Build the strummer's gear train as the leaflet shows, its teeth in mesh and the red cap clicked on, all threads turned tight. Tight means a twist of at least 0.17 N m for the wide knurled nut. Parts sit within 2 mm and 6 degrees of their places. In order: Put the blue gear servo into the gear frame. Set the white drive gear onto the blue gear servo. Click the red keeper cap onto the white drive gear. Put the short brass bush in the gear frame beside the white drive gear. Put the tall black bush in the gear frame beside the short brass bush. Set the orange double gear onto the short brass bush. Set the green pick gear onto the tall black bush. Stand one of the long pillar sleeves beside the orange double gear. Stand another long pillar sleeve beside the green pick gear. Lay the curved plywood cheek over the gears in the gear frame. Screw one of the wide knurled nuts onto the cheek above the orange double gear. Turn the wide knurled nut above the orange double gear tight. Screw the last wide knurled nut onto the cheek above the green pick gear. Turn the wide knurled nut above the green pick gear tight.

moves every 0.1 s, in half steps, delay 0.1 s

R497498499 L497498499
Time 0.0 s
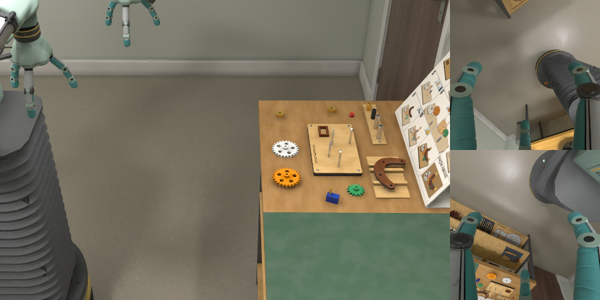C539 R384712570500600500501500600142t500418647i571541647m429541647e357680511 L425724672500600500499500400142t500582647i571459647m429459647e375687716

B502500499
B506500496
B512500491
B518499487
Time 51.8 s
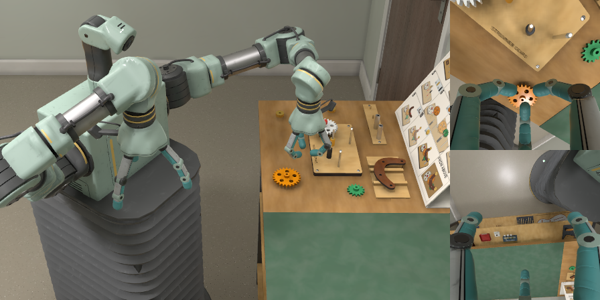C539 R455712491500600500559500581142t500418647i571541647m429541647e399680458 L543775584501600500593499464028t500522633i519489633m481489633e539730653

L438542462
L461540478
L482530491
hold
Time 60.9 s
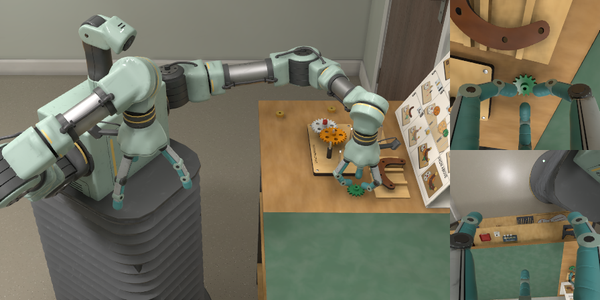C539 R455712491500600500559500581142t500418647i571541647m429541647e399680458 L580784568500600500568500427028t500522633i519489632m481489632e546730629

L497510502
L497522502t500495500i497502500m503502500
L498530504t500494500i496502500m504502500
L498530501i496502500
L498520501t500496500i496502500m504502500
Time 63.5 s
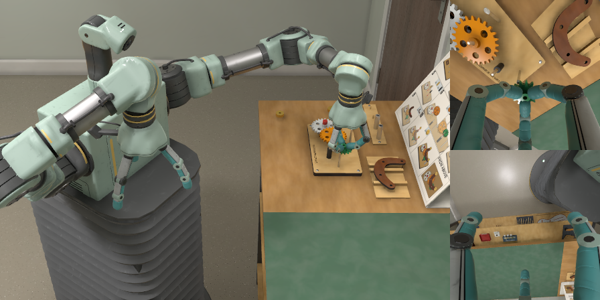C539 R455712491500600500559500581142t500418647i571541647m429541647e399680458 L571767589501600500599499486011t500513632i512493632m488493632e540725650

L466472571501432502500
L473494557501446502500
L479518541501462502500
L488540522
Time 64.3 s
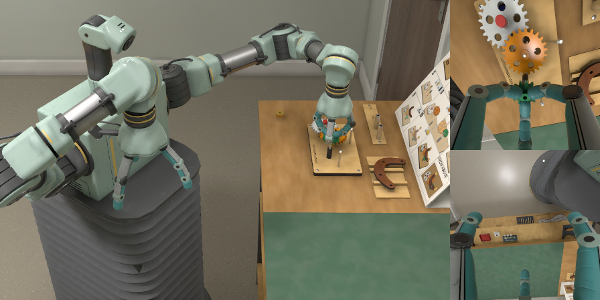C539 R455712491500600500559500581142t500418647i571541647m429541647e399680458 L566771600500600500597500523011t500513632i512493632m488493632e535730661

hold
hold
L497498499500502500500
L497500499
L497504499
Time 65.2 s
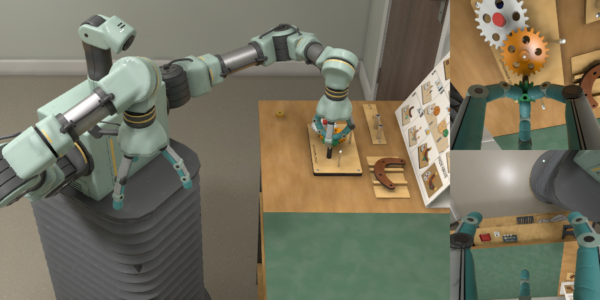C539 R455712491500600500559500581142t500418647i571541647m429541647e399680458 L566773600500600500597500522011t500513632i512494632m488493632e535731661

hold
L497498499
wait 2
L497506499
L497514499
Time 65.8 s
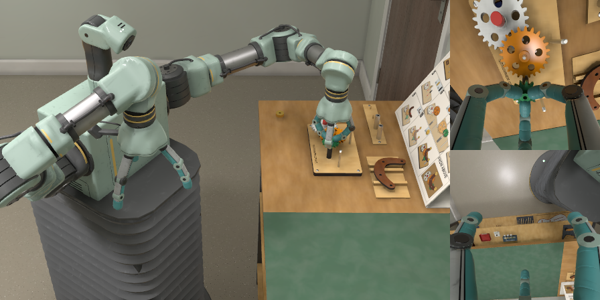C539 R455712491500600500559500581142t500418647i571541647m429541647e399680458 L566774600500600500597500522011t500513632i512494632m488493632e535731661

L497520499
L497518499
L497516499
L497512499t500498499i497502498m503502498
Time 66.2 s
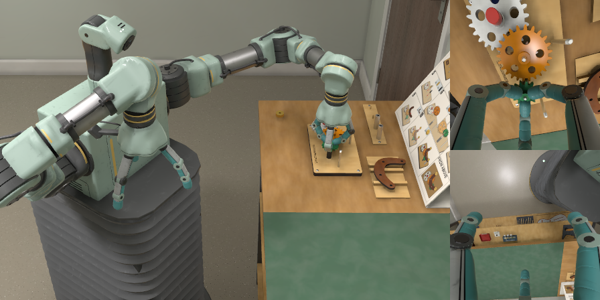C539 R455712491500600500559500581142t500418647i571541647m429541647e399680458 L566777600500600500597500522011t500513632i512494632m488493632e535733662

Lt500499499i499501499m501501499
L497502499t500501500i501500500m499500500
Lt500502500i502499500m498499500
Lt500503500i503498500m497498500
Lt500504500i504497500m496497500
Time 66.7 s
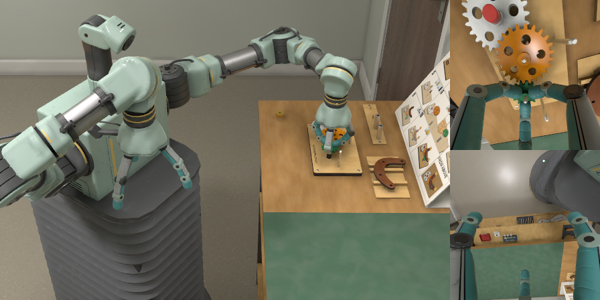C539 R455712491500600500559500581142t500418647i571541647m429541647e399680458 L566779600500600500597500522015t500515632i514493632m486492632e535733662

Lt500504500
Lt500504501i503498501m497498501
hold
Li502499501m498499501
hold
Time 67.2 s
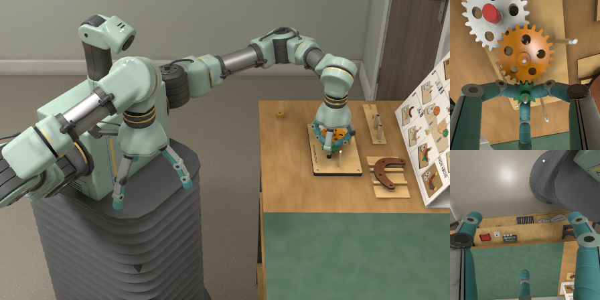C539 R455712491500600500559500581142t500418647i571541647m429541647e399680458 L566778600500600500597500522024t500520632i517490632m482490632e535733662

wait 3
Lt500501500
Lm499500500
Li502499501
L497486499t500501501m498499501
L497464499t500502501i502498501
L509440510500502500500t500501501m499499501
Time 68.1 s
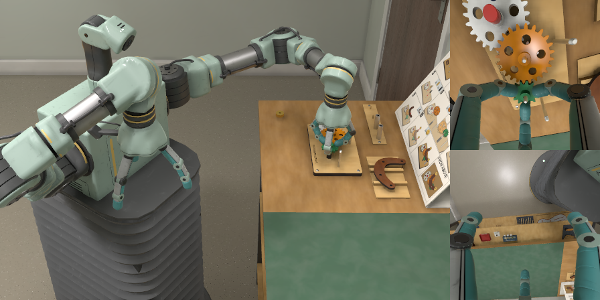C539 R455712491500600500559500581142t500418647i571541647m429541647e399680458 L566777600500600500597500522027t500521632i519489633m481489632e535733662

L528424527500506500500i499500500m501500500
L554436551500512500500t500499500i499501500
L580460572500518500500
L597484587500522500500
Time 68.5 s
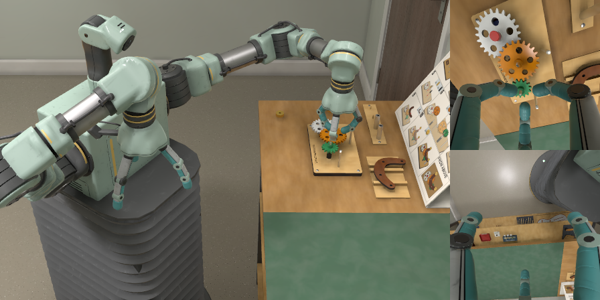C539 R455712491500600500559500581142t500418647i571541647m429541647e399680458 L573768606500600500598500517026t500521633i518490633m482489632e534728662

L606498597501524497500
L610504599501526497500
L609506600501526497500
L605506595502526499500
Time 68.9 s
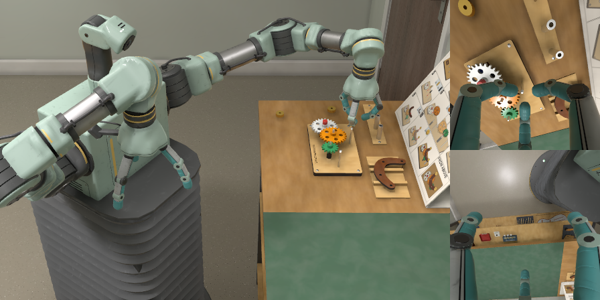C539 R455712491500600500559500581142t500418647i571541647m429541647e399680458 L590768622499600499600501504026t500521633i518490633m482489632e534726662

L599510590502524499500
L580518572501520497500
L552530549
L527532525
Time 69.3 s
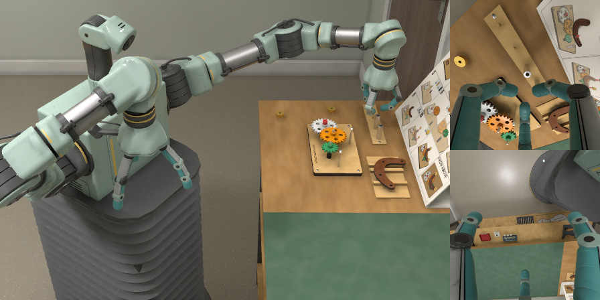C539 R455712491500600500559500581142t500418647i571541647m429541647e399680458 L604771634499600499600501493026t500521633i518490633m482489632e538725655

hold
hold
L497498499502500499500
L497496499
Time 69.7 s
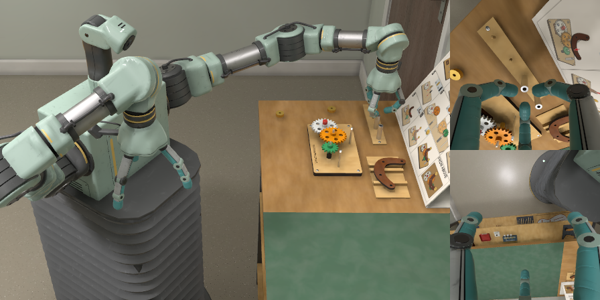C539 R455712491500600500559500581142t500418647i571541647m429541647e399680458 L605774636500600500600500492026t500521633i518490633m482489632e538727655

hold
hold
L497508499
L496520501t500496500i496502500m503502500
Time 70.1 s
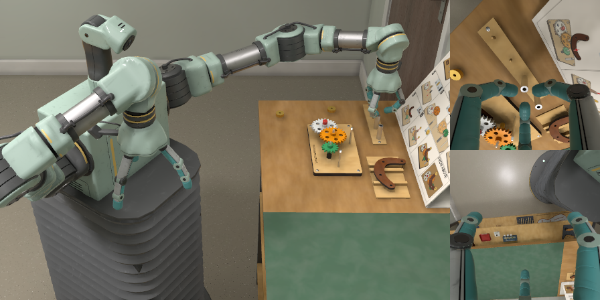C539 R455712491500600500559500581142t500418647i571541647m429541647e399680458 L606774636500600500600500492026t500521633i518490633m482489632e538727655

L496528501t500495500m504503500
L496528501i496502500m504503500
L496520501t500496500i496503500m504502500
Lt500496500i496503500m504502500
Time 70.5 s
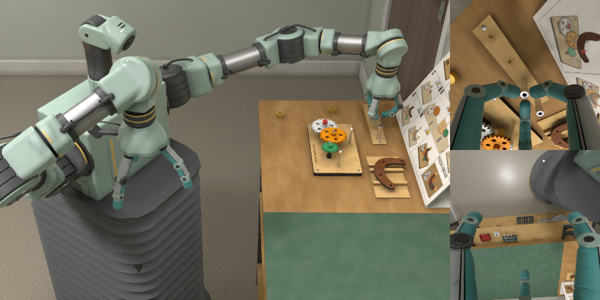C539 R455712491500600500559500581142t500418647i571541647m429541647e399680458 L605779636500600500600500492015t500515633i514492633m486492633e538729656

Lt500496500i495503500m504502500
Lt500496500i495502500m504502500
L497496499t500499499i498501498m502501498
Lt500497497i495503495m505503496
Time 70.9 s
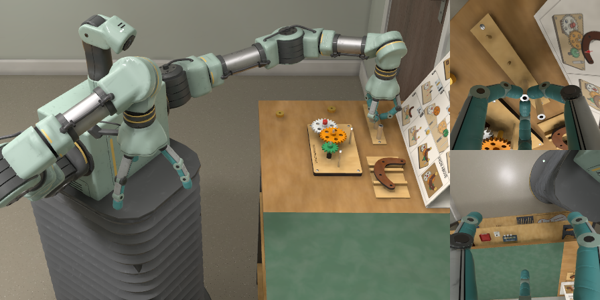C539 R455712491500600500559500581142t500418647i571541647m429541647e399680458 L605780636500600500600500492010t500513633i511494634m488493633e538729656

Lt500495495i492505492m508505493
Lt500495496i492504494
Lt500496497m507504495
hold
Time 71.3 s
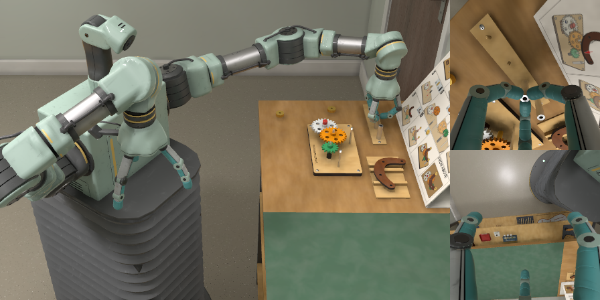C539 R455712491500600500559500581142t500418647i571541647m429541647e399680458 L605780636500600500600500492009t500512631i511494632m489494632e538729656

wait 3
L494494499
hold
hold
L497496499
hold
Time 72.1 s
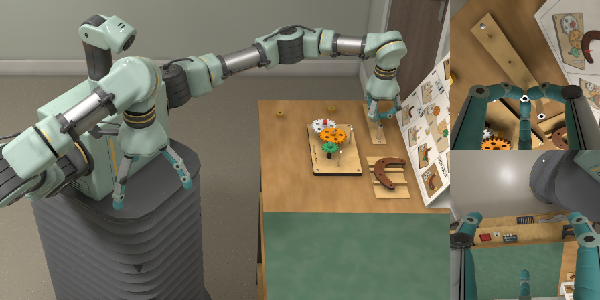C539 R455712491500600500559500581142t500418647i571541647m429541647e399680458 L605780636500600500600500492009t500512631i511494632m489494632e538729656

hold
L497474499
L492448496
L476424482500496500500
L455414463500492500500
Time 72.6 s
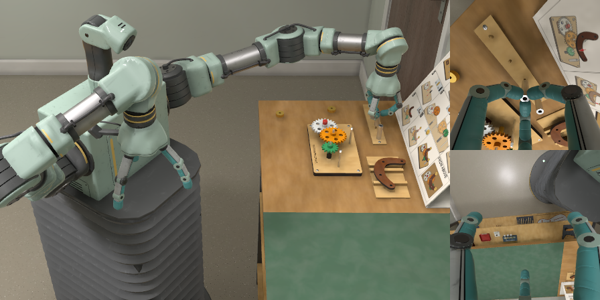C539 R455712491500600500559500581142t500418647i571541647m429541647e399680458 L605774635500600500600500492009t500512631i511494632m489494632e538727656

L427420438500484500500
L409434422500480500500
L399448414500478500500
L403460416500480500500
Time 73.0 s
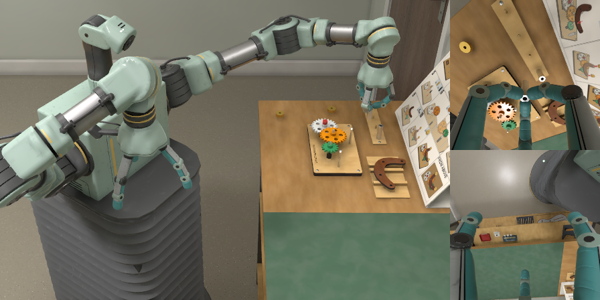C539 R455712491500600500559500581142t500418647i571541647m429541647e399680458 L593763624501600500600499501009t500512631i511494632m489494632e535723660

L424480433500484500500
L447500454499488503500
L469510475
hold
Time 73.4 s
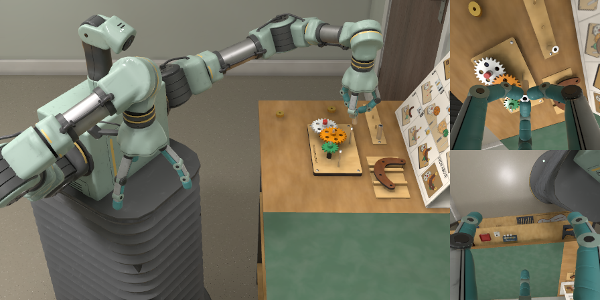C539 R455712491500600500559500581142t500418647i571541647m429541647e399680458 L583762615500600500600500509009t500512631i511494632m489494632e534724662

hold
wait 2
L497498499
L498500501498500501500
L498504501
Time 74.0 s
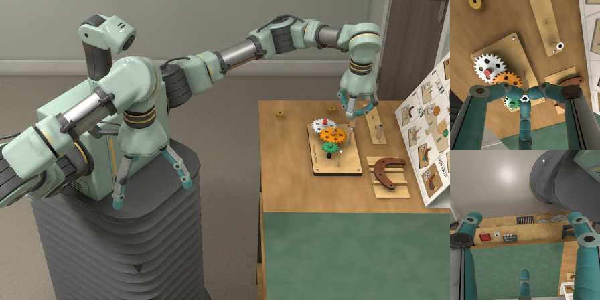C539 R455712491500600500559500581142t500418647i571541647m429541647e399680458 L583763615500600500600500509009t500512631i511494632m489494632e534724662

L498510501
L497512499
L498510497
L497506499
